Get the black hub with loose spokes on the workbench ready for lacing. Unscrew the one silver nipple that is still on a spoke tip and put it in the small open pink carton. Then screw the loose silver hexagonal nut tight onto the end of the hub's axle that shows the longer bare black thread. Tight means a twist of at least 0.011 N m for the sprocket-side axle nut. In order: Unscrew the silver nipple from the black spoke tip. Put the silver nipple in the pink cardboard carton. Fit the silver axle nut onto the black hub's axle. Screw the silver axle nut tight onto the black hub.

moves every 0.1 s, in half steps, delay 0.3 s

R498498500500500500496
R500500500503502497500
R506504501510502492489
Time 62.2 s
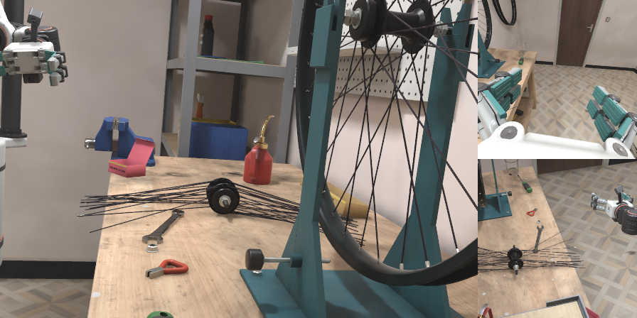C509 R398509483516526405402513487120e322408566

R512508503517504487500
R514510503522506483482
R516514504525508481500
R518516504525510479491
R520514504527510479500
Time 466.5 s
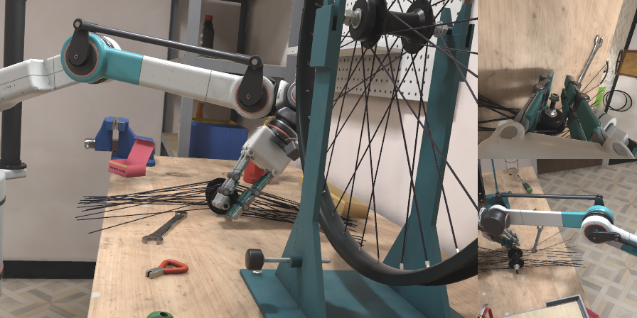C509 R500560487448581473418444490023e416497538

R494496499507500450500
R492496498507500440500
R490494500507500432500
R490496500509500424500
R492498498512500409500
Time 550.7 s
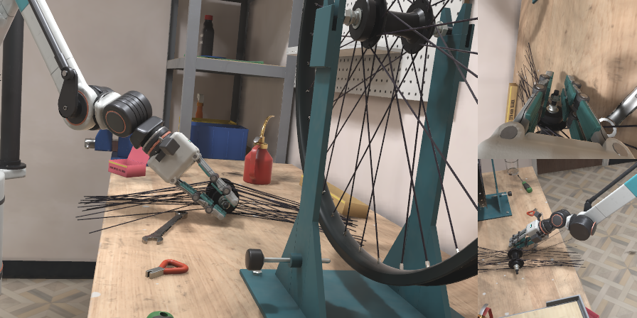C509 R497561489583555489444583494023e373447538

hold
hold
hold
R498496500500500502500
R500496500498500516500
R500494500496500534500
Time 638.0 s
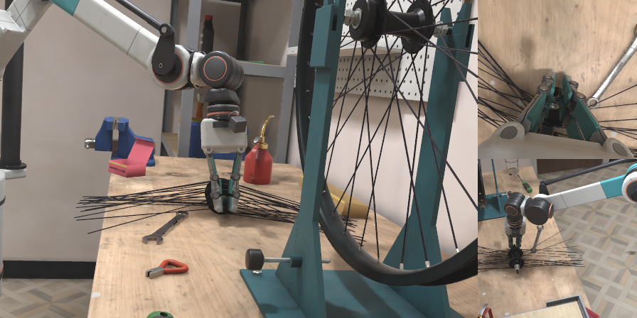C509 R499560490505598480401503488014e386455542

R502500502495500548500
R502500502496500534500
R500500500498500520510
R498500500500500508509
R498500502
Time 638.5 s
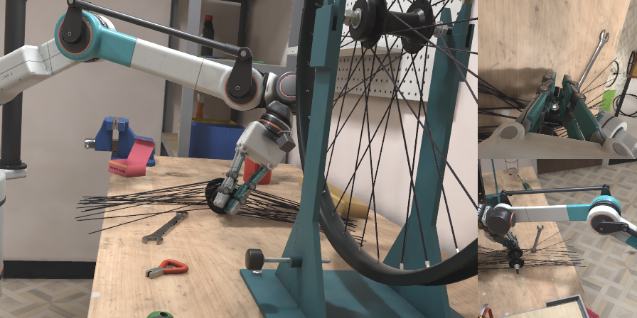C509 R500560491454584473414450490014e411486540

hold
R498498500502500490500
R496498499505500468500
R492494498507500452500
R490492500506500446500
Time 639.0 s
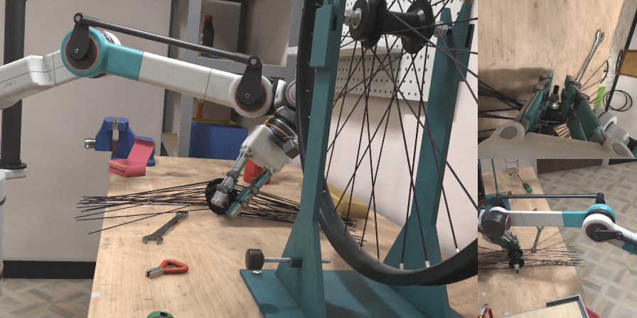C509 R500560491449582473417445490023e415494540

R494496499508500438500
R494496499509500432500
R490494498510500426500
R490498500512500410500
R490500498513500396500
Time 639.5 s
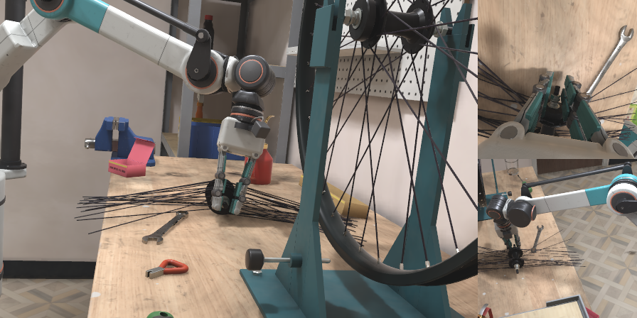C509 R499560491487597478402484488023e397465541

R488498497513500398500
R490498498512500409500
R492500498509502426500
R495500497506502448477
R496500499505500470500
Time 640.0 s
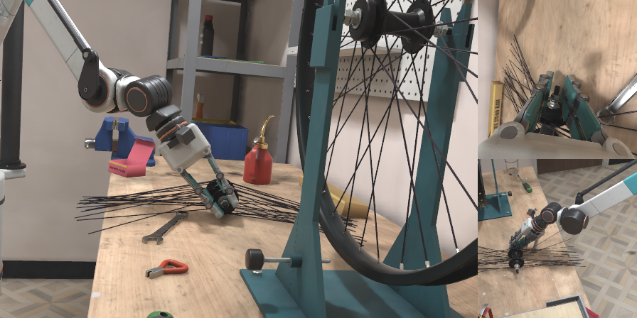C509 R497561491571570488430570492023e372446541

R496498499503500488500
hold
R498496500
R498496500499498512500
R498494500497498530500
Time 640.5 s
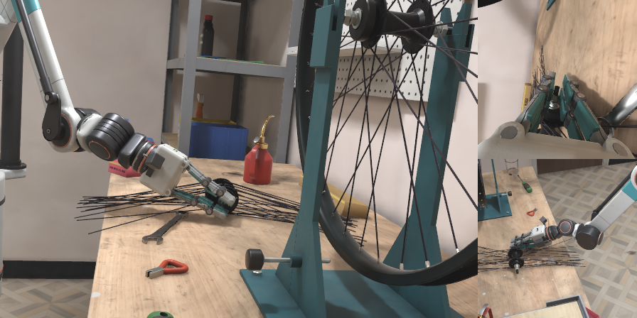C509 R497561490590542490458590496016e376451534

R500492500492500552500
R503492503490500574500
R505492503490500590500
R506492501488500600500
R506492501487500595500
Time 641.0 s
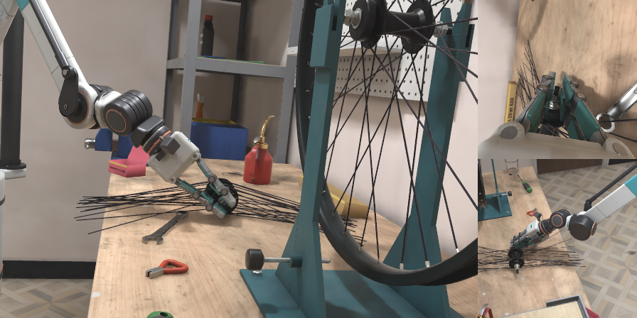C509 R497561490578561489438578492016e372447538

R506494501487502583500
R505496503490502574500
R503496503491500566500
R503498503493500558500
R502500502494502552500
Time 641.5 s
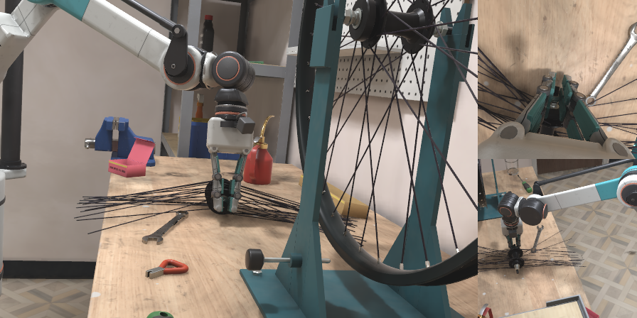C509 R499560490503598480401501488014e389458542

R502500502497500542500
R502502500498500528510
R498500500499500512509
hold
R498498502500500500500
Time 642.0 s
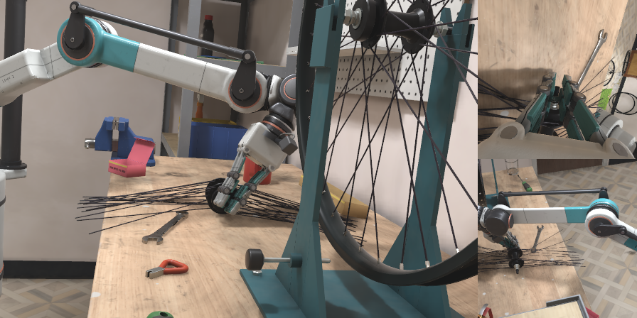C509 R500560491451583473416447490014e413489540

hold
hold
hold
hold
hold
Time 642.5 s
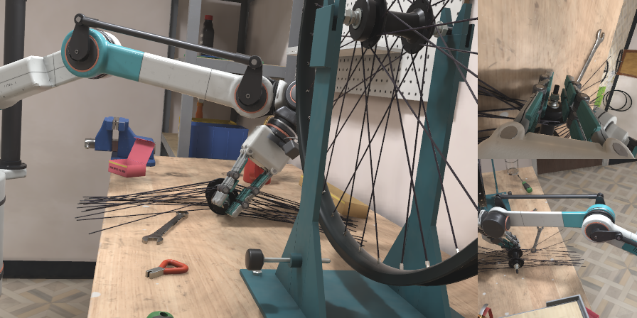C509 R500560491448581473418444490023e416494540

R496496499502500480500
R495496497505500458500
R488492497508500448500
R490492498507500442500
R494496499509500434500
R492494498510500428500
R490496498510500418500
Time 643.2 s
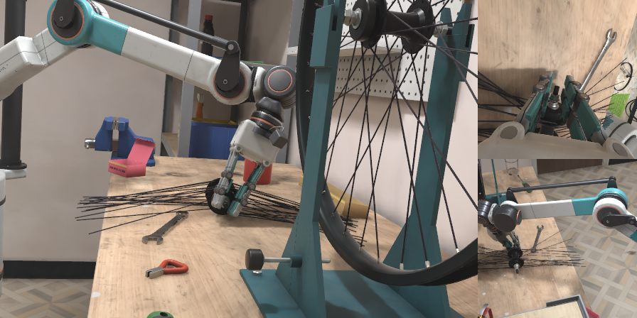C509 R499560490470592476406466489023e405475540

R490498498512500402500
R490498498513500396500
R488498497513500405500
R490500498511502416500
R493500496508502436500
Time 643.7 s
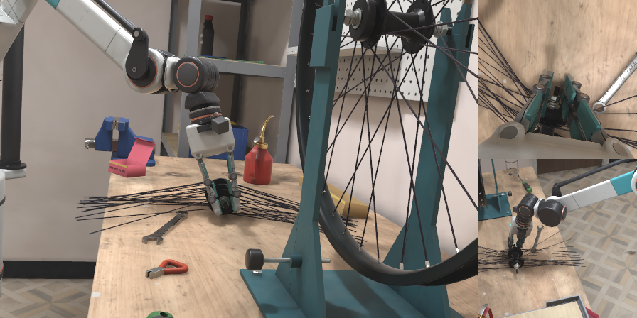C509 R498561490541590484409540489023e376448542

R495500497505500458477
R496498499502500480500
hold
hold
hold
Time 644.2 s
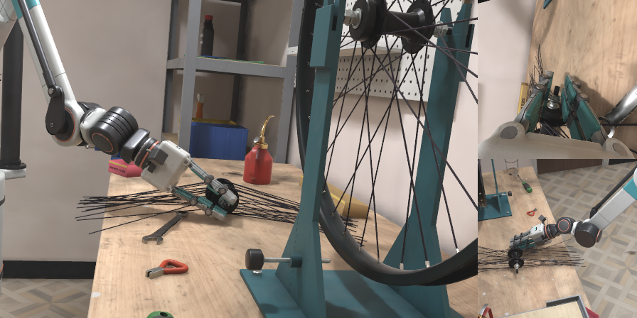C509 R497561490589544490455589495023e376450534

hold
R498498500499500504500
R500496500498500520500
R500494502495498540500
R502492502492498564500
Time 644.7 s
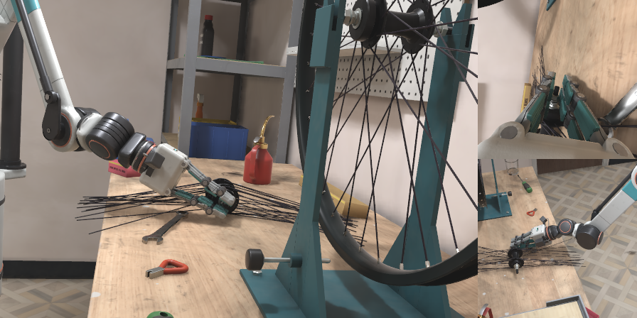C509 R496561490590543490457590495016e376451534

R503492503490500582500
R505494503489502594500
R505494503488502600500
R508494502488500590500
R508496502491500578500
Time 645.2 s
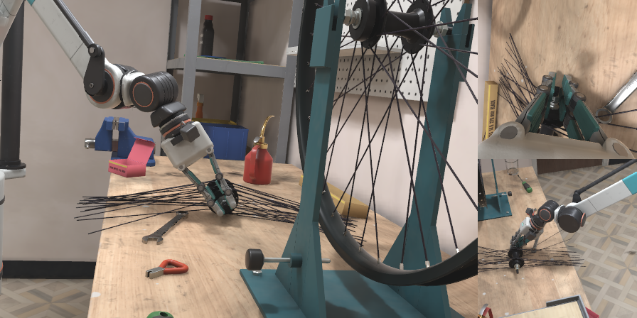C509 R497560490560579487420560490014e372446541

R503496503490502570500
R503498503492502562500
R503500503494500556500
R502500502495500548500
R500500502496500534510
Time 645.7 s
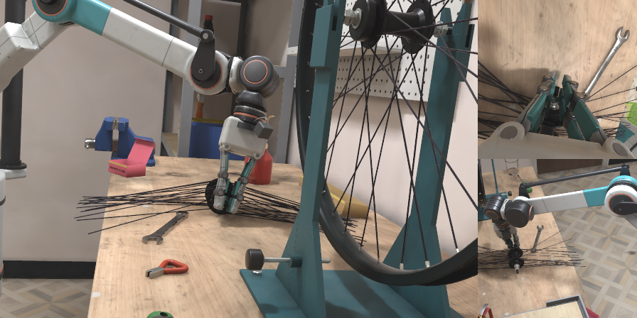C509 R499560490478595476404475488014e398467541

R498500502498500518509
R498500502500500508500
hold
hold
R498498500501500486500
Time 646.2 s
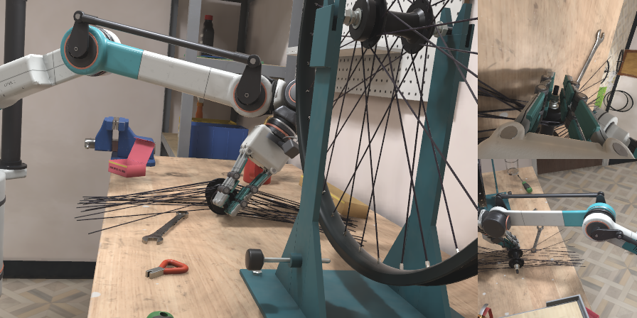C509 R500560491448581473417444490022e415493540

R496496499504500466500
R492492498507500452500
R492494498508500444500
R492496498508500436500
R492496498510500430500
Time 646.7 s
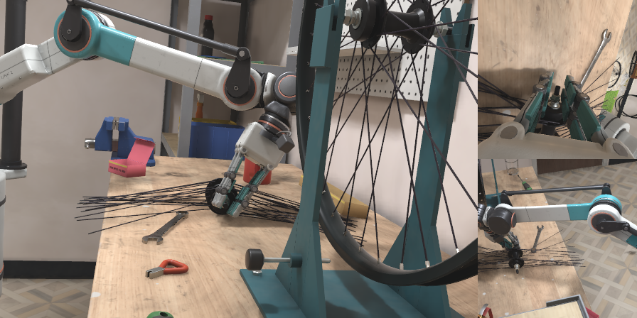C509 R500560491462589474410458489023e411484540

R490494498511500425500
R490498498512500410500
R490498500513500396500
R490498500512500400500
R490500498511502408500
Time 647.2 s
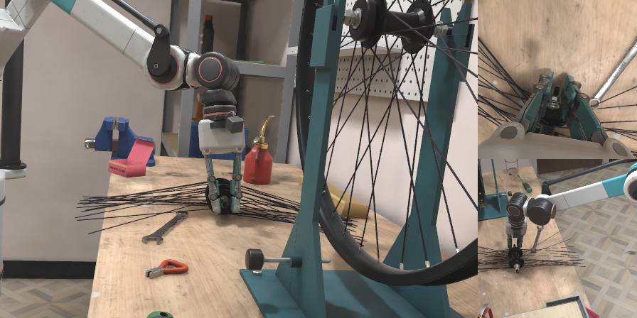C509 R498560490516597482402514488023e385454542

R493500496508502428500
R495498497507500450477
R496498499504500472500
hold
R496498499500500498500
